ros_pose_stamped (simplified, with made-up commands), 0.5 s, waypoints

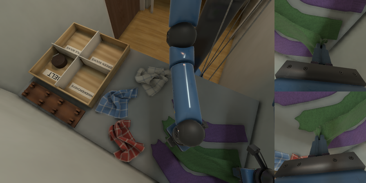R 578 -29 97, 0 0 -100, 58 82 0, 4. L 612 238 98, 0 0 -100, -30 95 0, 4. Base. Camera 660 -139 731, -33 -17 -93, -36 93 -4
right_pose: {position: {x: 0.5778, y: -0.0293, z: 0.0974}, orientation: {x: 0.303, y: 0.953, z: 0.001, w: 0.000}}
right_gripper: {position: 0.0035}
left_pose: {position: {x: 0.6125, y: 0.2378, z: 0.0980}, orientation: {x: 0.154, y: -0.988, z: 0.001, w: 0.002}}
left_gripper: {position: 0.0042}
base: {forward: 0.0000, left: 0.0000, turn_left: 0.000}

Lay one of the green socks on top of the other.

right_pose: {position: {x: 0.5450, y: -0.0248, z: 0.0605}, orientation: {x: 0.303, y: 0.953, z: 0.002, w: -0.001}}
right_gripper: {position: 0.0015}
left_pose: {position: {x: 0.5809, y: 0.2421, z: 0.0620}, orientation: {x: 0.153, y: -0.988, z: 0.000, w: 0.001}}
left_gripper: {position: 0.0058}
base: {forward: -0.0005, left: 0.0000, turn_left: 0.001}
